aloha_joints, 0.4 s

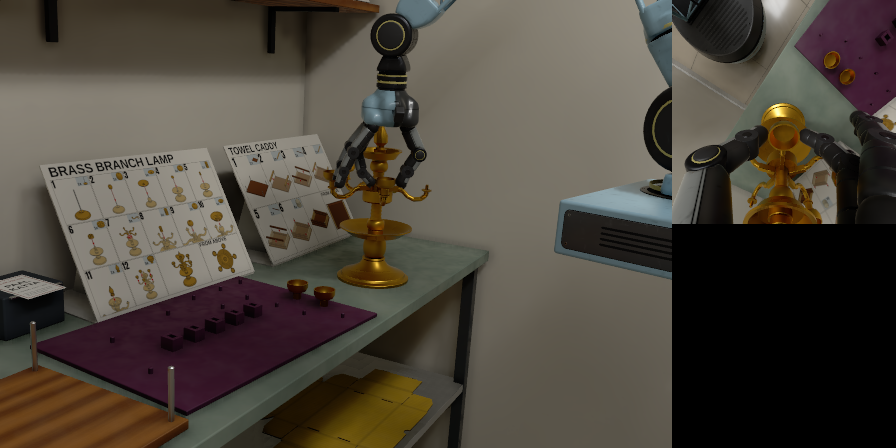R joints 16 25 30 117 -22 42 -19, 623 72 247, 3 -3 -100, 69 73 -1, 40, tips 0 -33 176, 30 95 177, 0 31 178, -30 95 176. Torso joints 559. Camera -275 1194 476, 66 -72 -23, -73 -68 5
[0.287, 0.432, 0.522, 2.047, -0.379, 0.730, -0.338, 0.26, 0.000, -0.033, 0.176, 0.030, 0.095, 0.177, 0.000, 0.031, 0.178, -0.030, 0.095, 0.176, 0.559]

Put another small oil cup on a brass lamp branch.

[0.287, 0.432, 0.522, 2.047, -0.379, 0.730, -0.338, 0.35, 0.000, -0.039, 0.176, 0.030, 0.113, 0.166, 0.000, 0.037, 0.178, -0.030, 0.113, 0.165, 0.559]
